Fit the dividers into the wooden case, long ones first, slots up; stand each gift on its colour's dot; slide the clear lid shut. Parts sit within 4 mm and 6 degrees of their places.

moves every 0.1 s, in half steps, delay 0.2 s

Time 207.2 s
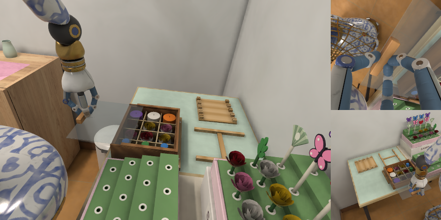C533 R442589381505600500599495491009t500482645i506508642m494508642e412463338

R471480502
R484474501
R490474500
R494482501
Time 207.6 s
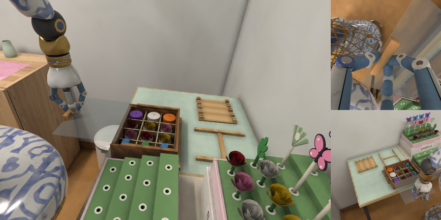C533 R431586382505600500599495491009t500482645i506508642m494508642e407462335

hold
hold
hold
R521482497
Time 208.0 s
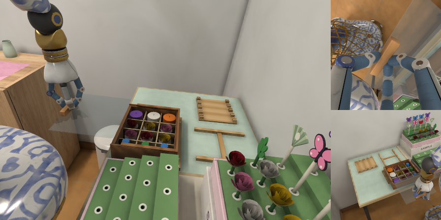C533 R430584382505600500599495491009t500482645i506508642m494508642e407460332

R545468495
R576468492
R599478491
R613488490
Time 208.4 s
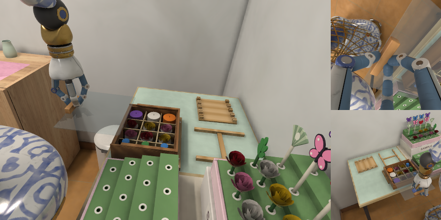C533 R435580381505600500599495491009t500482645i506508642m494508642e409459330

R615494490e532514527
R613498490
R613498490
R615498488
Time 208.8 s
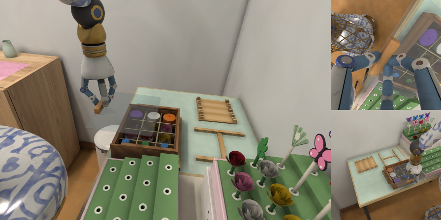C533 R460577379504600500599496491009t500482645i506508642m494508642e416461333

R615500488
R613500490
R613500490
R613500488
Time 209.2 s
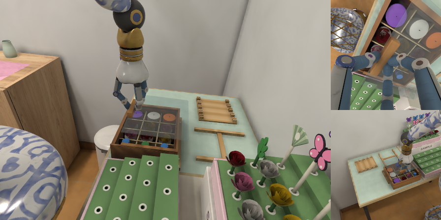C533 R484577377504600499599496491009t500482645i506508642m494508642e427465339

R613500488
R613506488
R611512489e568554521
R601524492e564558518
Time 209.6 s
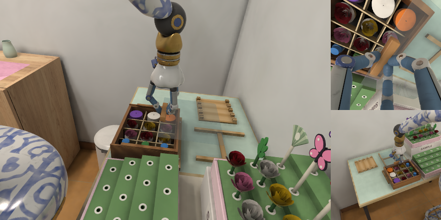C533 R505577375504600499599496491009t500482645i506508642m494508642e441473343

R586534491
R568546493
R549556496
R527556498
